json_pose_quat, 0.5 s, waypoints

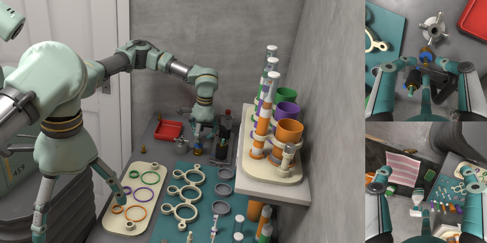R 360 -162 396, 0 0 -100, 0 100 0, 142, tips 0 -82 147, 71 41 147, -71 41 147. L 368 568 81, 0 0 -100, -88 48 0, 45, tips 0 30 146, 26 -16 146, -26 -15 146. Base. Camera 669 -507 841, -28 80 -53, 93 37 7
{"right": {"position": [0.360, -0.162, 0.396], "rotation": [0.002, -0.001, -1.000, 0.000], "gripper": 0.142, "thumb": [0.000, -0.082, 0.147], "index": [0.071, 0.041, 0.147], "middle": [-0.071, 0.041, 0.147]}, "left": {"position": [0.368, 0.568, 0.081], "rotation": [0.001, -0.510, 0.860, 0.001], "gripper": 0.045, "thumb": [0.000, 0.030, 0.146], "index": [0.026, -0.016, 0.146], "middle": [-0.026, -0.015, 0.146]}, "base": [0.000, 0.000, 0.000]}

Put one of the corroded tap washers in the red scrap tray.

{"left": {"position": [0.453, 0.573, 0.124], "rotation": [0.000, -0.510, 0.860, 0.000], "gripper": 0.032, "thumb": [0.000, 0.023, 0.146], "index": [0.020, -0.011, 0.146], "middle": [-0.019, -0.011, 0.146]}}
